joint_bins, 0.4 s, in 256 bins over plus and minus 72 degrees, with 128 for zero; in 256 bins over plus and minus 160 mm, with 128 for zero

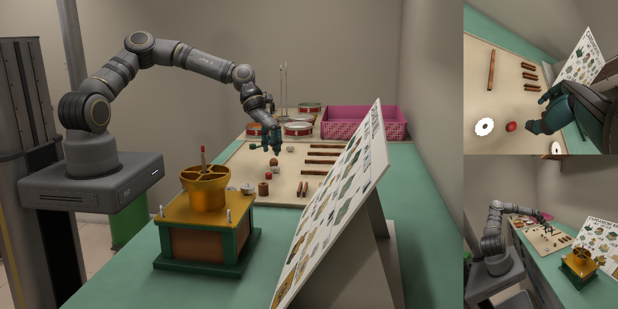R joints -81 55 -69 96 19 46 63, 510 161 893, 1 -1 -100, 70 -71 2, 24, tips 12 14 104, 13 64 105, 6 36 62. Torso joints 509. Base. Camera 710 -876 1203, -28 92 -29, 96 27 -6

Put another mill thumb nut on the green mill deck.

128 133 136 120 129 125 129 75 128 128 128 128 128 128 128 128 128 128 128 128 128
